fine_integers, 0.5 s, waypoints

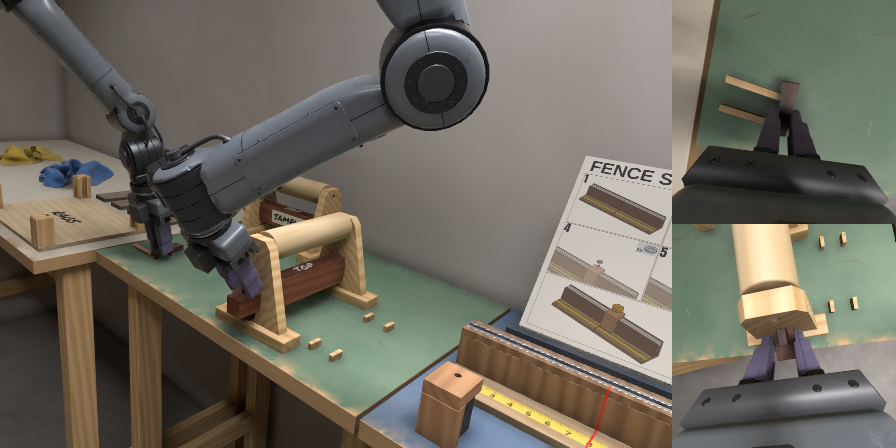R 289 -110 94, 50 -20 -84, -37 -93 0, 30. L 510 191 26, 22 -6 -97, -26 -97 0, 16. Base. Camera -362 -422 418, 92 25 -29, 29 -95 10
28916,-10976,9358,28655,-5459,8433,2979,50951,19073,2556,30664,-4080,3463,1633,0,0,0

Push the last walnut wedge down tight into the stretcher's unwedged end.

27390,-10448,15559,31988,-4611,7809,2979,47354,14294,8867,28663,-7957,4880,0,2,-2,0
